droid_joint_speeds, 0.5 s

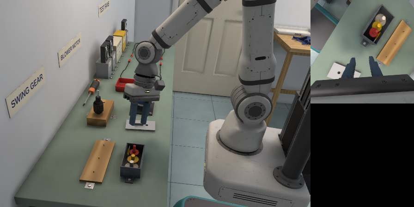R joints -8 6 134 25 39 32, 412 106 84, 4 27 -96, 68 69 22, 34. Torso joints 391. Camera 254 823 589, 13 -85 -51, -98 -19 7

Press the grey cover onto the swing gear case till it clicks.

[0.09, 0.04, -0.08, -0.60, 0.08, -0.93, 0.69, 0.000]
